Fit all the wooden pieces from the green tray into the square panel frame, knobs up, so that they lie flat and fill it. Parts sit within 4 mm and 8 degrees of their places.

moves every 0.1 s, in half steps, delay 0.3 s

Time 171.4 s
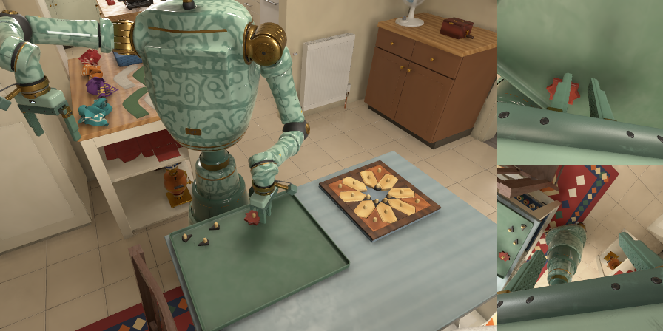C539 R365623434499600499403499526110e325569491 L500705428501600500455501411026e532664490

L387504464500478500500
L390504466500478500500
L394506467500476500500
L413514473500478502500
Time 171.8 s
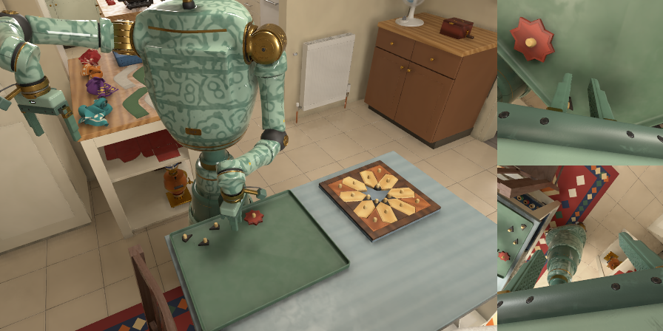C539 R365623434499600499403499526110e325569491 L477705422501600501471501404026e513666481

L438528481498482502500
L464530488498488502500
L485518492
hold
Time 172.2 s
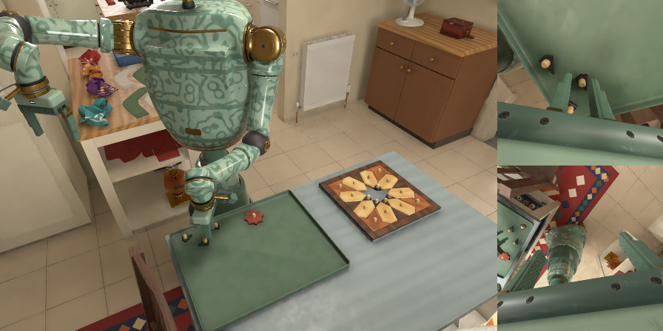C539 R364623434499600499403499526110e325569491 L457706416501600501487502401026e497664472

hold
hold
L500522498
L498534498
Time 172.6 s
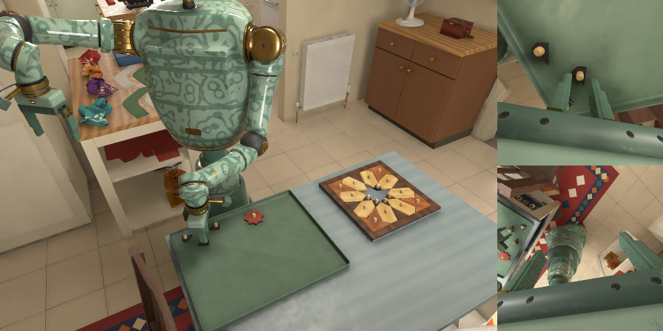C539 R365623434499600499403499526110e325569491 L454709415501600501491501400026e495663470

L498534498500502500500
L498526496
hold
hold
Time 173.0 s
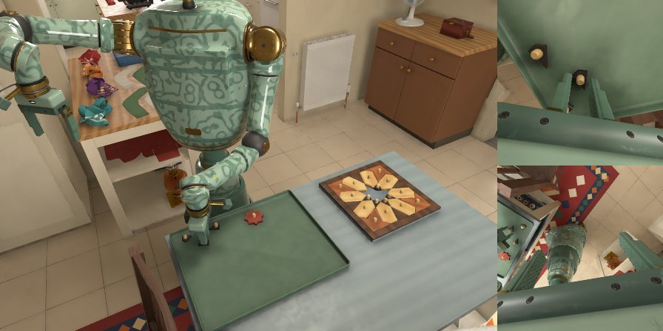C539 R365623434499600499403499526110e325569491 L454712415501600501491501400026e496663470

hold
L500506498500500500474
hold
L498506496
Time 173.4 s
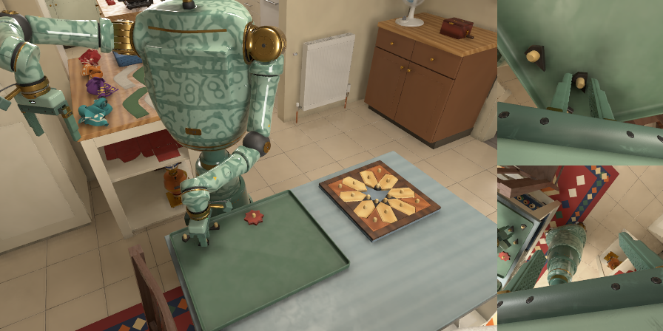C539 R364623434499600499403499526110e325569491 L454714415500600501490501401026e497663470

hold
L498494496
L498476496
L512460501
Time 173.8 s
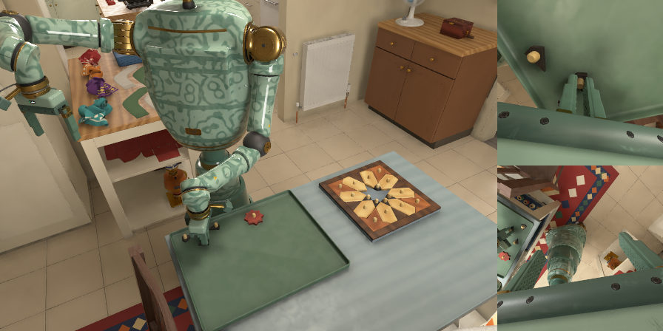C539 R365623434499600499403499526110e325569491 L454714415500600500490500401011e497663470

L535450508502502498500
L562458519502506498500
L587480527502510498500
L602498531500516498500
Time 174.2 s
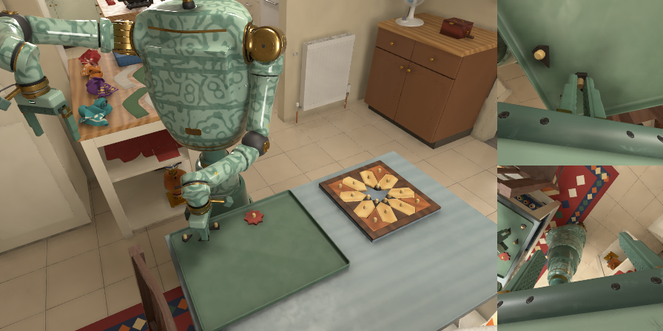C539 R364623434499600500403499526110e325569491 L456708416500600500490500401011e496663471

L606504533500518500500
L606506535502518500500
L606506535502518498500
L608506532502518498500
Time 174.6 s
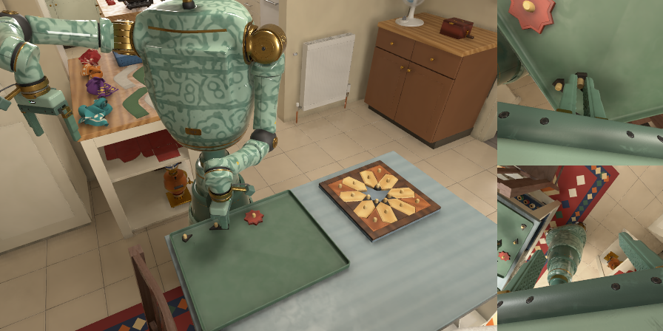C539 R365623434499600500403499526110e325569491 L474703422500600500481500402011e503666480

L608504532502518500500
L606504533502518500500
L606506535500518500500
L606506535500518500500e589462579
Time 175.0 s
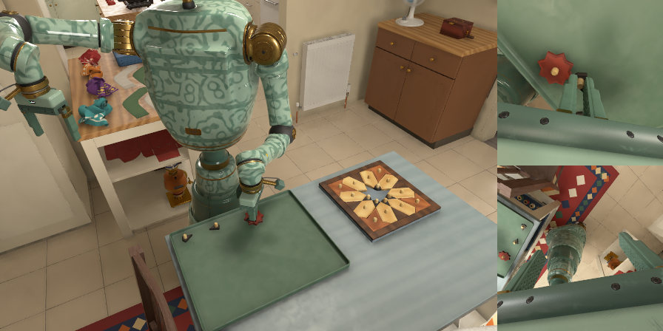C539 R364623434499600500403499526110e325569491 L496703430501600500469500405011e520667490

L606504533500518500500e575458580
L606502533500516498500e567454579
L604502533500516498500e561450578
L604504533502518498500e549450577
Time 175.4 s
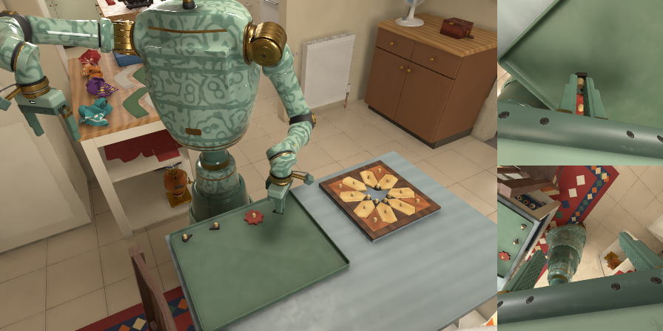C539 R365623434499600500403499526110e325569491 L518703437500600500457500410011e539661500

L606504535502518498500e539450576
L606504535500516500500e528452573
L606502535500516500500e522456570
L604502533500518498500e515460561
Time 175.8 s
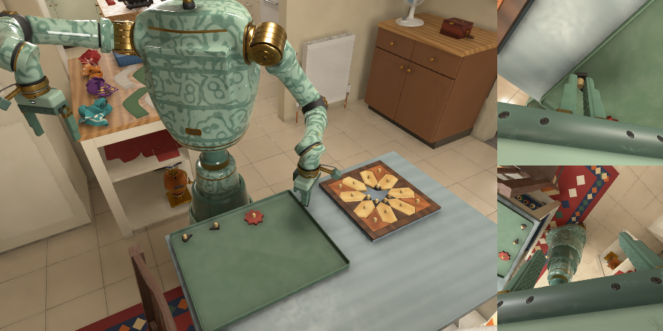C539 R365623434499600499403499526110e325569491 L540703444500600500446500416011e551653511

L604504533500518498500e510464555
L604504535502518500500e507468547
L604504535502518500500e506470540
L600504533500518498500e504476534
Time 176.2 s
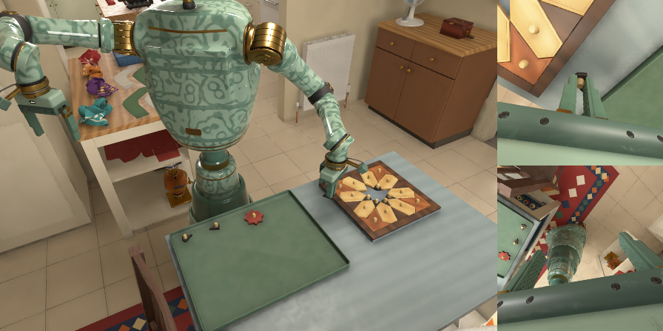C539 R365623434499600500403499526110e325569491 L562703452500600500436500423011e557645520

L594506532500516498500e503480528
L577512526500514500500e500488520
L556520516e495496513
L533522508502504498500e491502511
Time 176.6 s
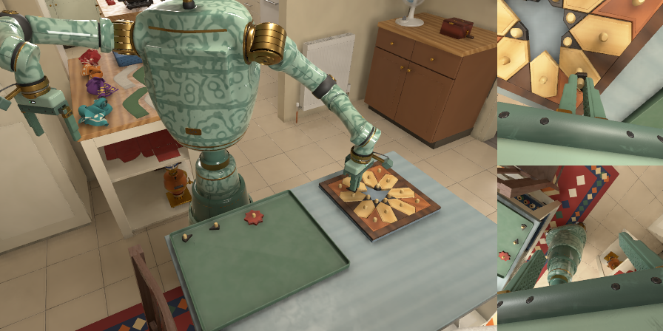C539 R365623434499600499403499526110e325569491 L584703459500600500426500432011e560640524

hold
hold
hold
hold
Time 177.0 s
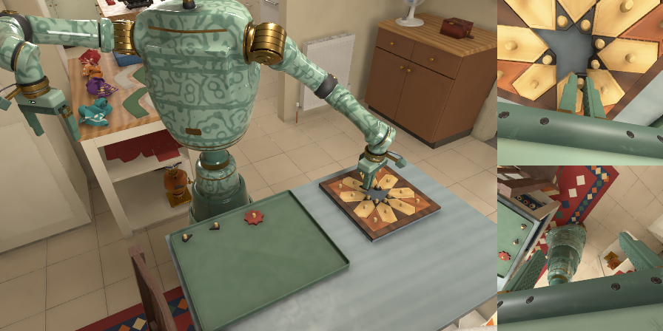C539 R365623434499600499403499526110e325569491 L595706463500600500423500436011e561639524

hold
L500502498
hold
L500500496
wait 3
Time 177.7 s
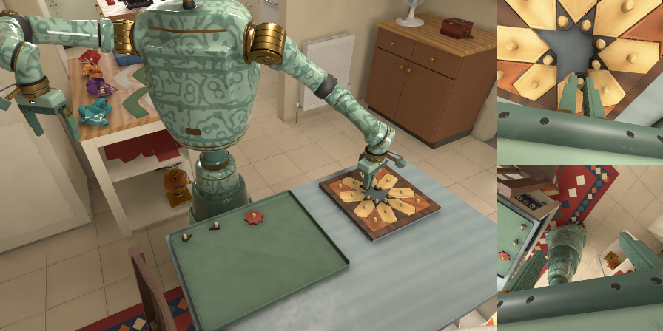C539 R365623434499600499403499526110e325569491 L595706463500600500423500436011e561639524

L500516498500500502500
L502526498
L502528496
L500522496
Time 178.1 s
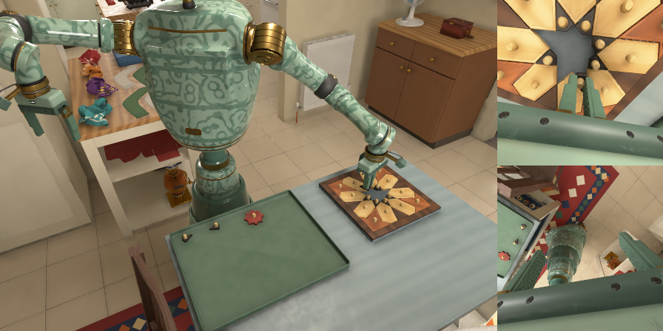C539 R365623434499600499403499526110e325569491 L595706463500600500423500436011e561639523

L498520498
L496518498
L496514498
L494510499
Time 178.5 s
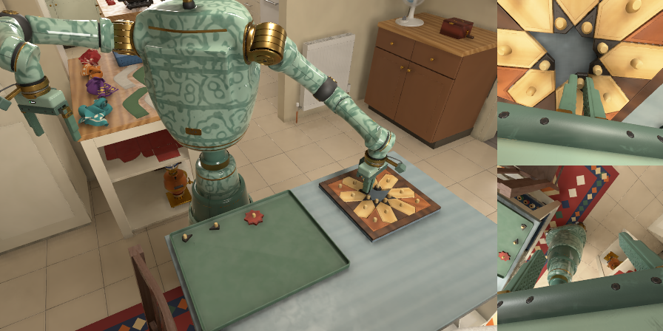C539 R365623434499600499403499526110e325569491 L595711463499600500423500436011e561641522

hold
hold
hold
L498504498500500500510
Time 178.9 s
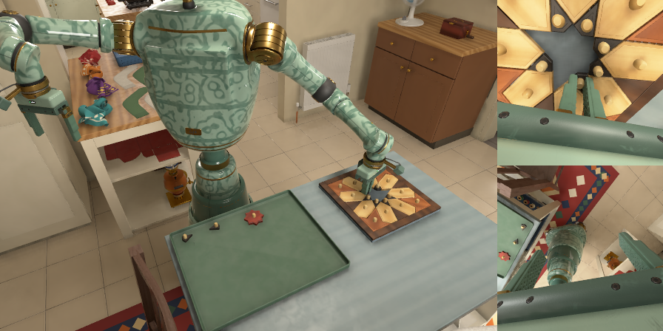C539 R365623434499600499403499526110e325569491 L594713463500600500423500436011e560642522

L498504498500500500508
hold
hold
L500500496
L498482496
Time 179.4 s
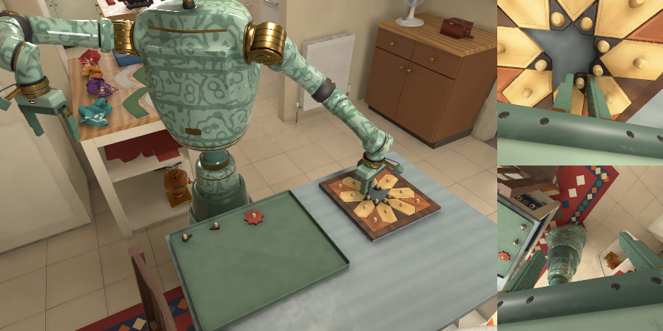C539 R365623434499600499403499526110e325569491 L594713463500600500423500436021e559642522

L491466493
L467464477500498500500
L439474458500496502507e494498515
L416488447500494502500e488510503
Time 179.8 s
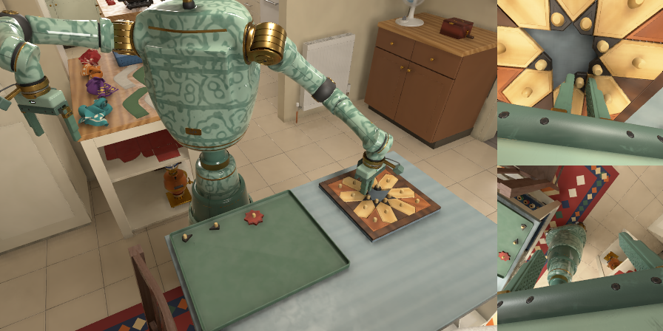C539 R365623434499600500403499526110e325569491 L594711463500600500423500436019e560641522

L405498442500492500500e486516498
L399502443500492500500e487516493
L397502443500492502500e487518487
L397504445500492502500e484520484
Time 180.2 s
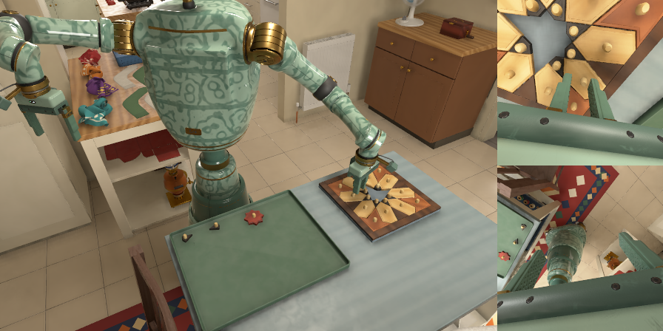C539 R365623434499600499403499526110e325569491 L583705456500600500425500434026e560641522

L396504447500492502500e482522482
L394504451500492502500e482524480
L392504453500492502500e477526476
L393504455500492502500e473528475
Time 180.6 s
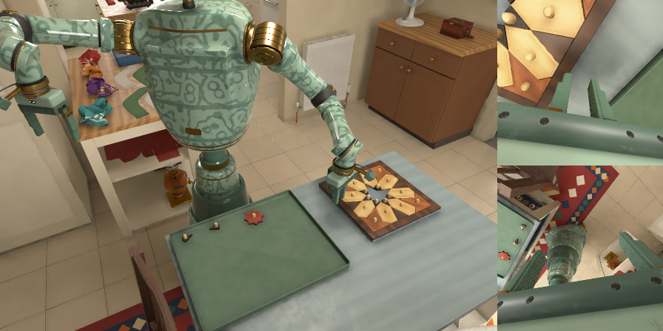C539 R365623434499600499403499526110e325568491 L563705445500600500429500430026e558646515

L391502458500492502500e467528473
L391504462500490502500e461528472
L389502462500490500500e455528473
L390504466500492500500e449530473
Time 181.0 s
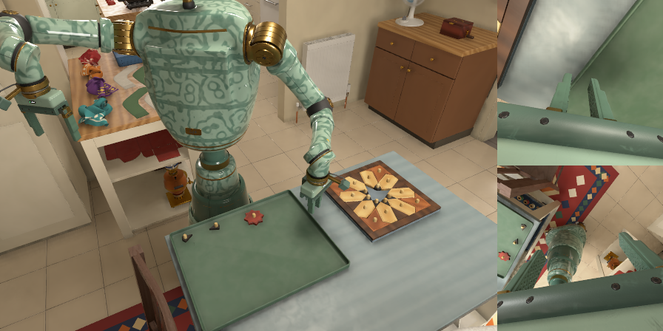C539 R365623434499600499403499526110e325569491 L541705436500600500433500426026e553652504

L390504468500492502500e443528474
L390504470500492502500e439526477
L388502472500492500500e433522479
L387502476500492500500e430520482
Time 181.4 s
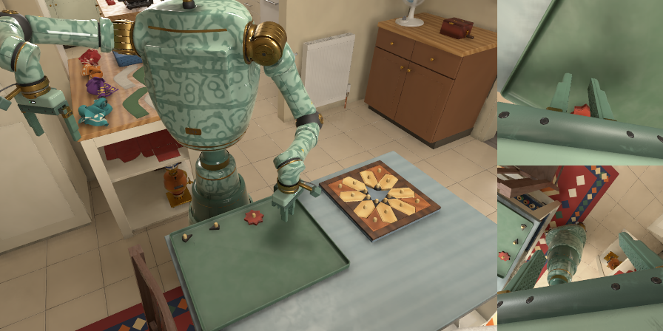C539 R365623434499600499403499526110e325569491 L518705429501600500438501422026e542660493

L389502478500492500500e426516486
L389504480500490500500
L387504482500490500500
L386504486500492500500
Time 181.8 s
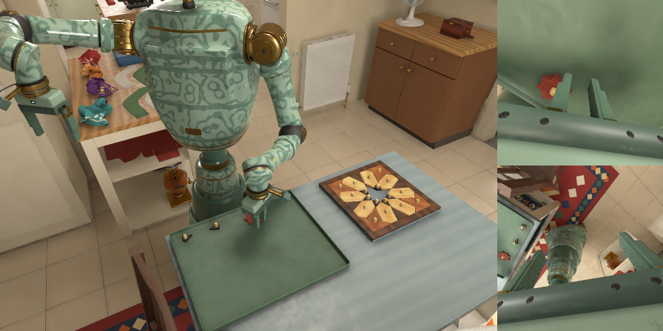C539 R365623434499600499403499526110e325569491 L495705424501600501443501418026e526665484

L386504488500492502500
L386504490498492502500
L386504490498492500500
L389506494500492500500
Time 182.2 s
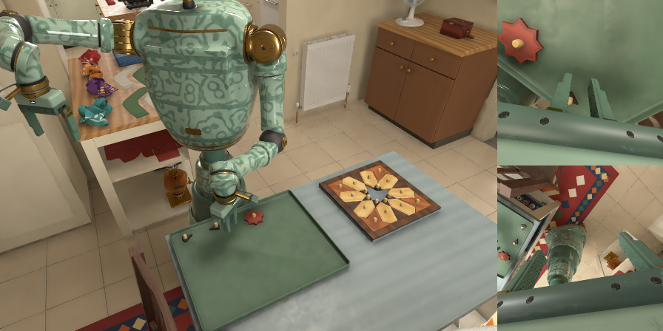C539 R365623434499600499403499526110e325569491 L472705421501600501448501415026e509666477

L399510495500492502500
L425520496500494502500
L449530497500496502500
L476524499
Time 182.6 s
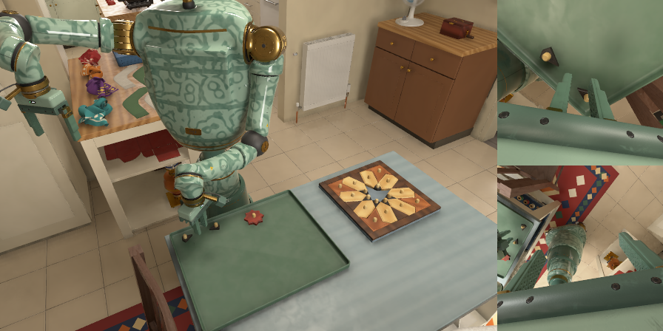C539 R365623434499600499403499526110e325569491 L449705420502600501454501411026e493662471

L492514497
hold
L500506496500500500500
L498508496
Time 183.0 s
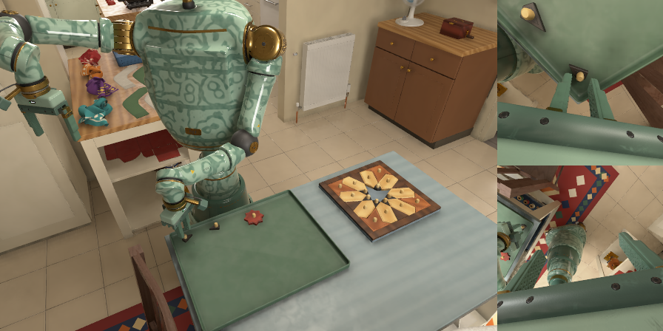C539 R364623434499600499403499526110e325569491 L438709420501600501457501410026e487660467

L496520498
L496532498
L498532498
L500526496
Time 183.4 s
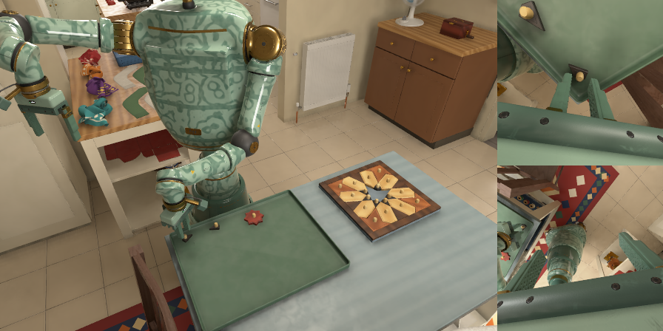C539 R364623434499600499403499526110e325569491 L438709420501600501457501410026e487660467

L500518496
L498510496
hold
L498504498498500500474
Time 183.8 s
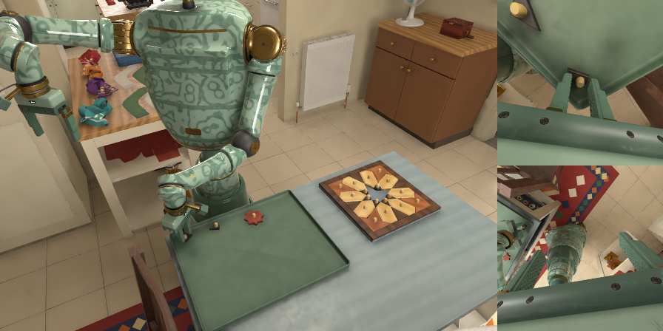C539 R364623434499600499403499526110e325569491 L438714420501600501457501410026e488660466

hold
L498506496500500500500
hold
L498502496
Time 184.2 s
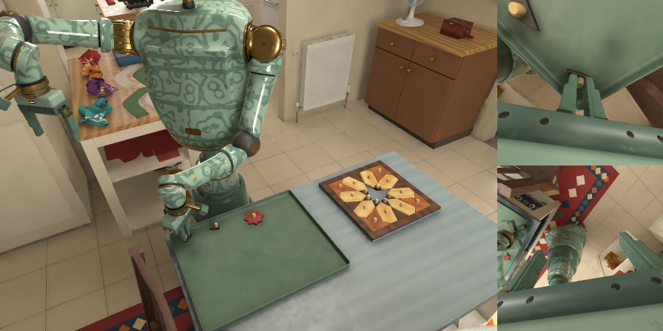C539 R364623434499600499403499526110e325569491 L438714420501600500457500410011e489660466

L498484496
L504464498
L526452503
L556454512
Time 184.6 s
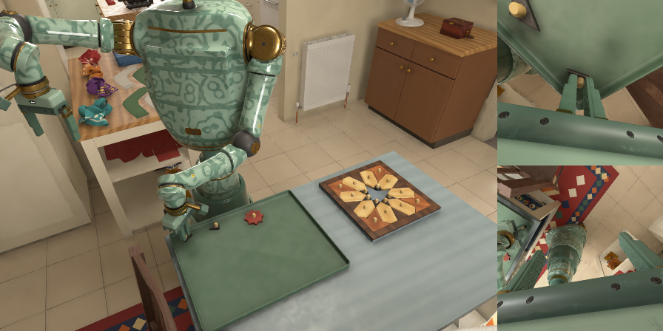C539 R364623434499600500403499526110e325569491 L438714420501600500457501410011e489660466

L587472519
L605492523502502498500
L613502526502504498500
L615506526502504498500
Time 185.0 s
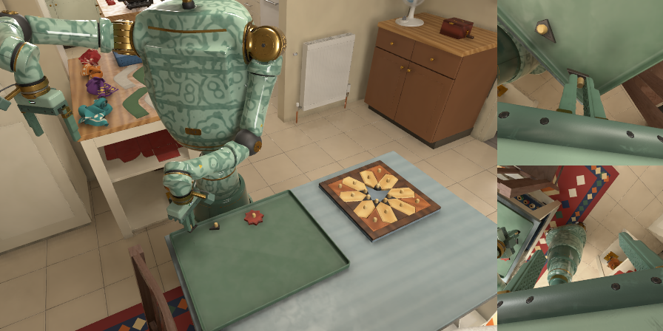C539 R364623434499600500403499526110e325569491 L445703422500600500457500410011e490662471

L615508526502504498500
L613508526
L616506528502504498500
L616506528
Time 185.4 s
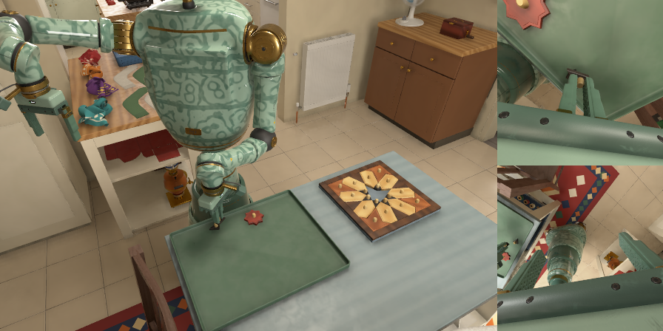C539 R364623434499600500403499526110e325569491 L468702427500600500455500411011e503667482

L615506526502504500500
L613506526e594476568
L613504526500504500500e592470572
L613504526500504498500e589462575
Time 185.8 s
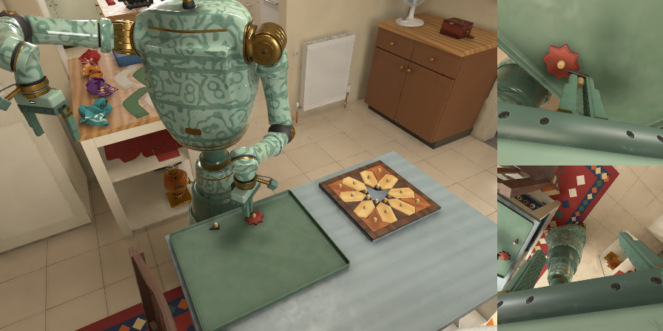C539 R365623434499600499403499526110e325569491 L492703433500600500453500412011e520667492

L613504526500504498500e583456573
L613502526e571452575
L613504526500502500500e561450576
L613504526502504498500e550450573
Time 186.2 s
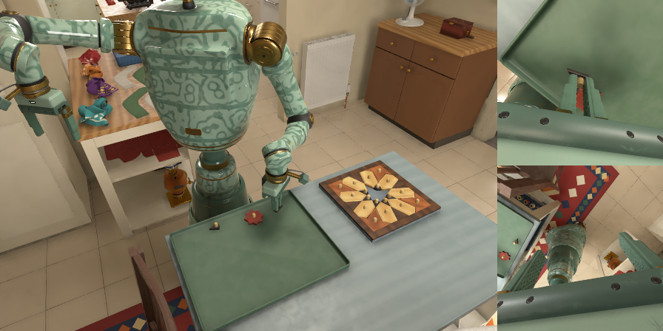C539 R365623434499600499403499526110e325569491 L516703439500600500450500413011e537662502

L613504526502504498500e538452570
L613502526500504498500e528456567
L614502528e521460562
L612504528500502498500e516464555
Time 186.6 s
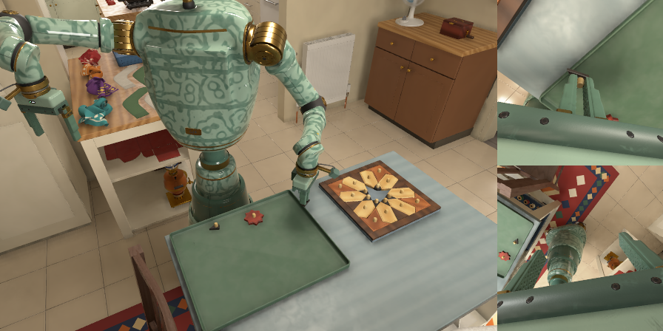C539 R365623434499600499403499526110e325569491 L539703445500600500448500415011e550653512

L611504526502504500500e513468547
L611502526e510472537
L612502528500504500500e509476531
L612504528e511478525
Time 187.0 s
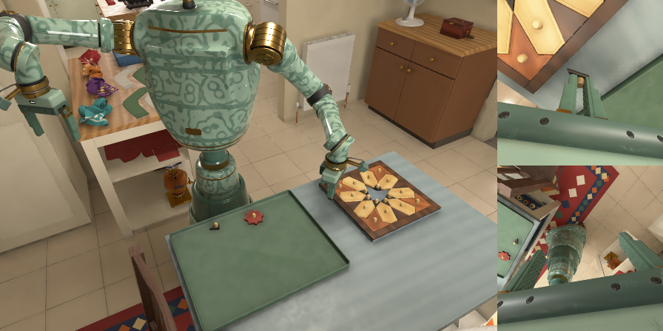C539 R365623434499600499403499526110e325569491 L563703451500600500446500416011e556646520

L612504528500502498500e512480515
L611504526500502498500e513482507
L605506525502504498500e514484498
L595508522e513488494
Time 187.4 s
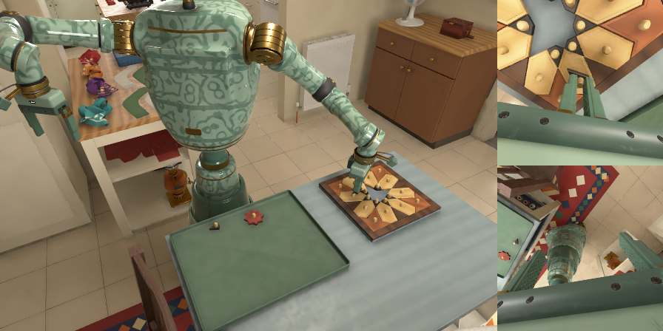C539 R365623434499600499403499526110e325569491 L586703457499600500444499417011e560642522

L572516516500502498500
L549522511
L525518505
hold
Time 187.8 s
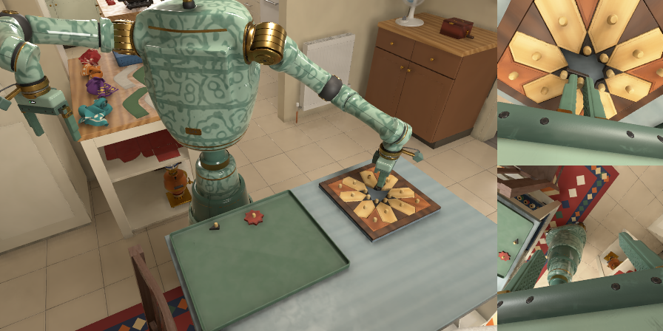C539 R365623434499600499403499526110e325569491 L608703462499600500443500418011e564638518

hold
hold
L496514496
L495526494500502502500
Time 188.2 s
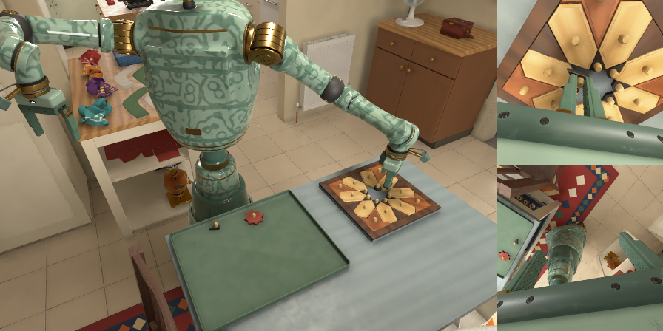C539 R365623434499600499403499526110e325569491 L613706464500600499442500418011e565639516

L495528494
L498522496
L500520498
L500518498
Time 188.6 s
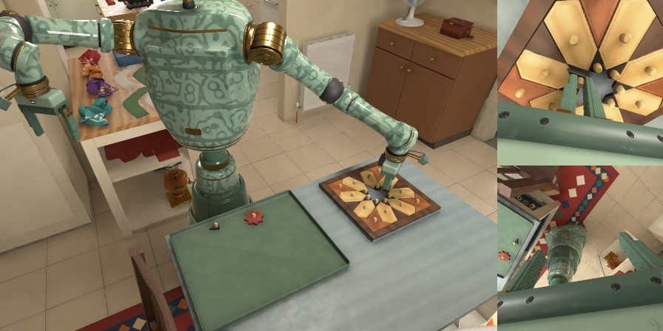C539 R365623434499600499403499526110e325569491 L612709463499600500442499419011e565639515

L502514500
L504510500
hold
hold
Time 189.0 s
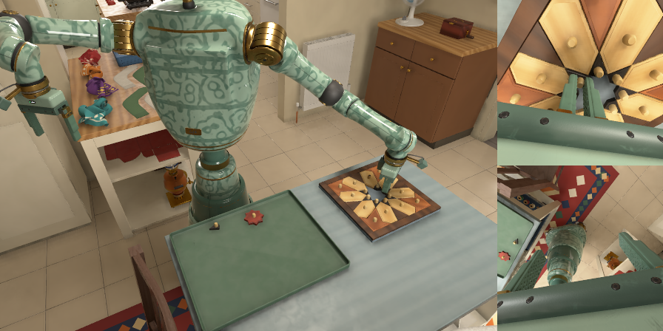C539 R365623434499600499403499526110e325569491 L612712463499600499442499419011e564641513

hold
L500506500502500500510
L500506500502500500508
hold
L500502496
